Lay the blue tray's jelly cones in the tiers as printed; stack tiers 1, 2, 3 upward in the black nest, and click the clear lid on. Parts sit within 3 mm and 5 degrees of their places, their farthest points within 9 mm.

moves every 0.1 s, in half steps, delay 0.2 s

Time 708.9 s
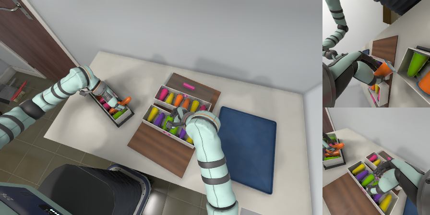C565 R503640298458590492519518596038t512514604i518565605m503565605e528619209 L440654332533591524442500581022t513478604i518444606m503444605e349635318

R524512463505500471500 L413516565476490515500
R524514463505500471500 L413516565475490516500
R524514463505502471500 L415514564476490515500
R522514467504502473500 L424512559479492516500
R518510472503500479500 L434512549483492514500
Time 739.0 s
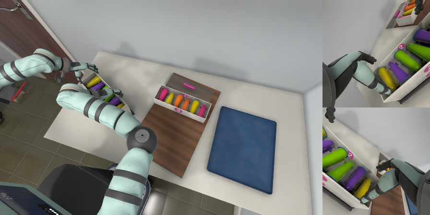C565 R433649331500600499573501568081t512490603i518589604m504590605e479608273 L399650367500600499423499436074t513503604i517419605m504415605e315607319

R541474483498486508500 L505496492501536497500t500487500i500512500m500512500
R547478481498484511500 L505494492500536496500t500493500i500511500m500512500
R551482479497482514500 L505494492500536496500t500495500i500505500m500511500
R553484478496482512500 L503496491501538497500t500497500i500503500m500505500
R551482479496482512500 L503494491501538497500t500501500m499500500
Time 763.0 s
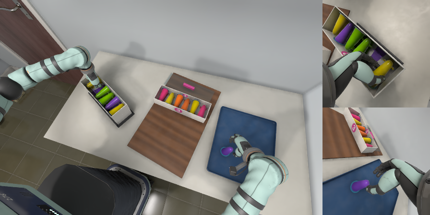C565 R565661277503600499503501600038t513514604i518565605m503564605e521637200 L397665370460581543447441561023t513479604i518443605m504442605e345612327

L497488495
L496490498
hold
hold
hold
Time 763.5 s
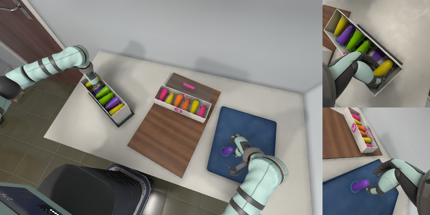C565 R565661277503600499503501600038t513514604i518565605m503564605e521637200 L397663370460581543447441561023t513478604i518443605m504442605e344611328

hold
L498492497
L496486498
L497476499
R496494498 L499464498
R492490498503498501500 L502446496499498498500
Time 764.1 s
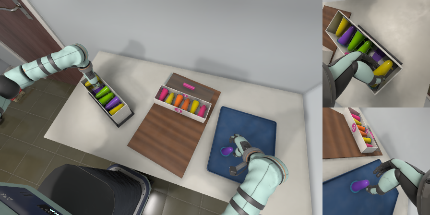C565 R565661277503600499503501600038t513514604i518565605m503564605e521637200 L397661370460581543447441561023t513478604i518443605m504442605e343609328

R486486500506498501500 L507434493499496498500
R477478501509496503500 L522438483496490498500
R468472502514496507500 L539448472491482497500
R462468503517494508500 L557460463487476494500
R459466503517494508500 L568472458485472491500
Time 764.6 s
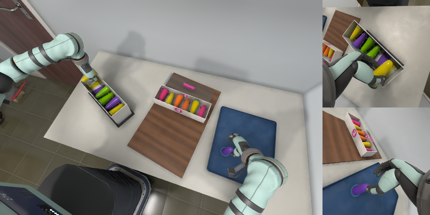C565 R560656278500600506501494600038t513514604i518565605m503564605e520638198 L402646366458583537441444559023t513478604i518443605m504442605e346601329

R457464504518494510500 L574480452484468489500
R457462504520492509500 L575482450485468491500
R456462502520492509500 L576482451485468491500
R456464502518494510500 L576482451484468489500
R457466504517494508500e487518501 L575484450484468489500
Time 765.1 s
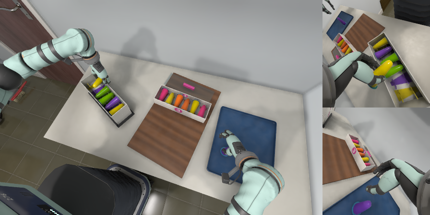C565 R549647280492597524495476597038t513514604i518565605m503564605e518641193 L423641353458590512422458546023t513478604i518443605m504442605e359597329

R457466504519492507500 L575484450484468489500
R457464504520492509500 L574484452484468489500
R457464504518494510500 L574482452484468489500
R457464504518494510500 L573482451484466489500
R457464504520492509500 L573484451484466489500
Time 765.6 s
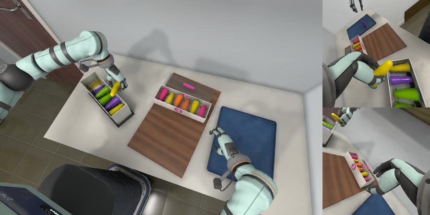C565 R537638281483590539492459591038t513514604i518565605m503564605e514646192 L445637339467593485408471525023t513478604i518443605m504442605e371597327

R456464505520492509500 L573484451484468489500
R458464505519494507500 L573484451484468489500
R458466505517494508500e484520515 L573484451484468489500
R457466504518492510500 L573484451484468489500m500505498
R456466505520492509500 L573484451484466489500
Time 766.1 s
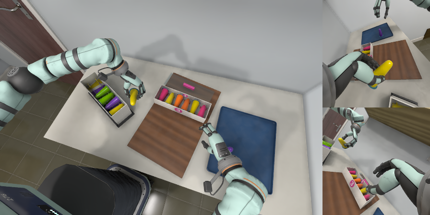C565 R526629283473581553491443582038t513514604i518565605m503564605e510650193 L467633324483591462402481498023t513479604i518443605m504442605e381597324

R456464505520494509500 L572484449484466489500
R457464504519494507500 L572484449484468489500
R457466504519492507500 L572484449485468488500
R463470505517492508500 L565486453486470490500
R467474504514494507500 L556488462487474491500
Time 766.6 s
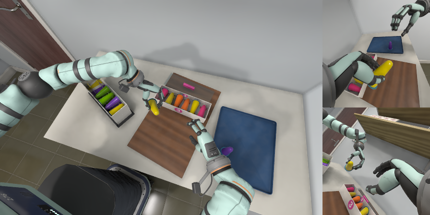C565 R514620285464568564490429570038t513514604i518565605m503564605e505655196 L489629310505584446405487471023t513479605i517444605m504442605e391598319

R475480502510496505500 L539490472491480494500
R484486501 L521494481495488496500
R491492501503500501500 L510494489498494497500
hold
L497496499
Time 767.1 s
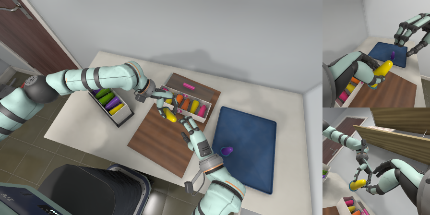C565 R509616286460561568492423563038t513514604i518565605m503564605e503657198 L500627303517579441410488457023t513479605i517444605m504442605e397597315

R496496498
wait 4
R497498499
hold
hold
hold
R493500504500498500500t500505500i500495500m500495500e494504513
R490506511
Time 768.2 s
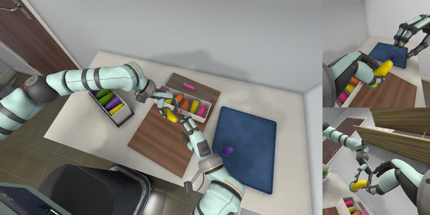C565 R509616286459561568492423563038t513514604i518565605m503564605e502657198 L500627303518579441410488457023t513479605i517444605m504442605e397597315

R484514520499498503500t500505500i500495500
R480522527500498504500t500504500m500499500
R478526533501498502500t500501500m500499500
R478524533500498500500t500502500i500497500m500498500
R480518525t500499500i499500500m500499500
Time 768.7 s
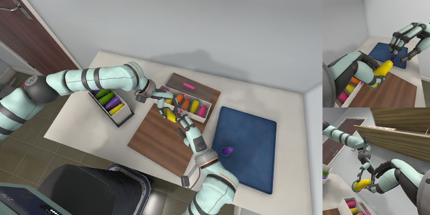C565 R506620291457559568492423563027t513520604i518559605m503560605e498660203 L500627303518579441410488457023t513479605i517444605m504442605e397597315

R486512516500500500500t500499500
R491506508t500499500i500501500m500501500
hold
R496498500
hold
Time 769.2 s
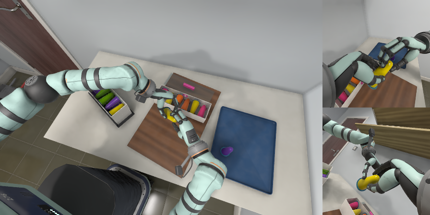C565 R503625297456559567492423563027t513519604i518559606m503559605e495662206 L500627303518579441410488457023t513479605i517444605m504442605e397597315

R497496499
hold
Rt500503500i500496500m500497500
Rt500505500i500494500m500495500
Ri500494500m500495500
Rt500505500i500498500m500495500
Rt500499500m500495500
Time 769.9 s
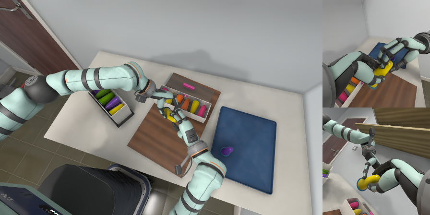C565 R503625297456559567492423563021t513522604i518555606m503556605e495662206 L500627303518579441410488457023t513479605i517444605m504442605e397597315

Rt500502499i500496499m500499499
Rt500507498i499493498m501498499
Rt501510498i499492498
hold
Ri500493498m500497499
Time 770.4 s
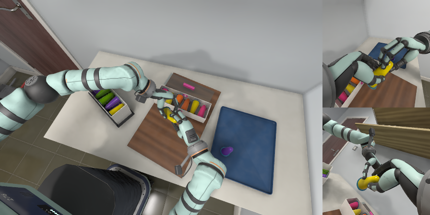C565 R503625297456559567492423563018t513523604i518554606m503554605e495662206 L500627303518579441410488457023t513479605i517444605m504442605e397597315

hold
hold
hold
hold
hold
Rt500509498
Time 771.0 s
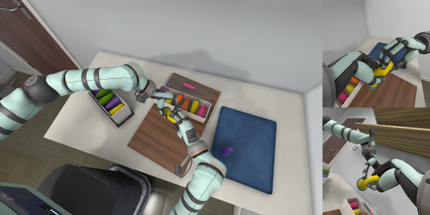C565 R503625297456559567492423563018t513524605i518553606m503554605e495662206 L500627303518579441410488457023t513479605i517444605m504442605e397597315

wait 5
R497496499 Lt501494498i500503499m500502499
L497494499t500499500i500501500m500501500
R497496499 Lt500501500i500499500m500499500
Lt500501500i500498500m500498500
L496496498t500502500i500498500m500497500
Lt500503500i500497500m500497500
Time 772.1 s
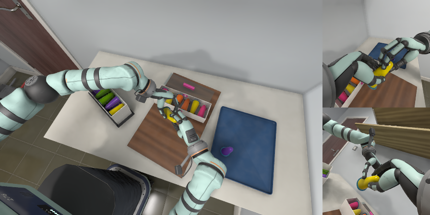C565 R503625297456559567492423563018t513524605i518553606m503554605e495662206 L500627303518579441410488457027t512481605i518442605m504441605e397597315

Lt500506500i500495500m500495500
Li500495500m500497500
L497492502t500503500m500498500
L494486506
L491476515
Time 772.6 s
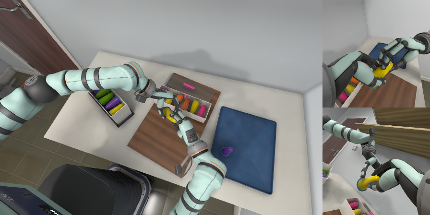C565 R503625297456560567492423563018t512524605i518553606m503554605e495662206 L500627304518579441410488457037t512486605i518436605m504436605e397597315

L488468522
L489468519
L491474515
L494484509
L495492503
